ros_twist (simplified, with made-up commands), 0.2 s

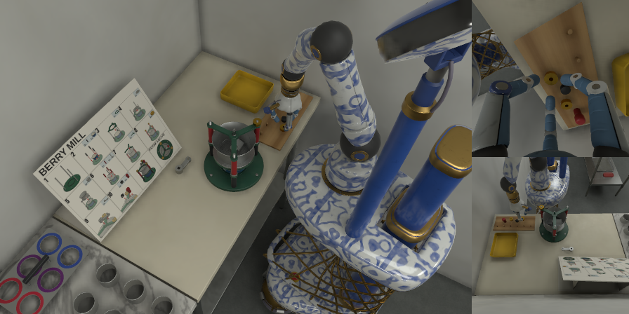R 352 -67 54, 0 1 -100, 72 -69 -1, 40, tips 0 -28 147, 24 14 147, -24 14 146. Base. Camera -158 788 1222, 38 -44 -82, -75 -66 1

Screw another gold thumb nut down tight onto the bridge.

twist: {linear: {x: -0.001, y: -0.001, z: -0.004}, angular: {x: 0.00, y: 0.00, z: 0.00}}
gripper: {position: 0.040}
thumb: {thumb_x: 0.000, thumb_y: 0.000, thumb_z: 0.000}
index: {index_x: 0.000, index_y: 0.000, index_z: 0.000}
middle: {middle_x: 0.000, middle_y: 0.000, middle_z: 0.000}
cmd_vel: {linear: {x: 0.000, y: 0.000}, angular: {z: 0.00}}
